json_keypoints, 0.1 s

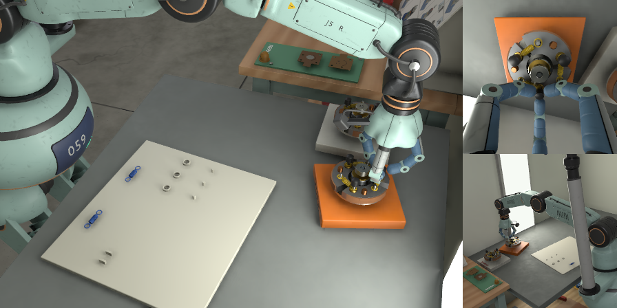R 681 42 71, 0 -1 -100, 22 98 -1, 15, tips 0 -15 133, 14 8 133, -14 8 133. Base. Camera 638 -677 717, -24 70 -67, 95 32 0
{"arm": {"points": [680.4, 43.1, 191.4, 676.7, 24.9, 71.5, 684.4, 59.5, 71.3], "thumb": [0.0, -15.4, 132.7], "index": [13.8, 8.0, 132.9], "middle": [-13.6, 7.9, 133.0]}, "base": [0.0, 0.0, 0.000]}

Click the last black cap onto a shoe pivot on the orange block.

{"arm": {"points": [680.4, 43.1, 191.2, 678.3, 32.4, 71.3, 682.7, 51.9, 71.1], "thumb": [0.0, -12.3, 131.7], "index": [9.3, 5.6, 131.3], "middle": [-9.1, 4.7, 131.6]}}
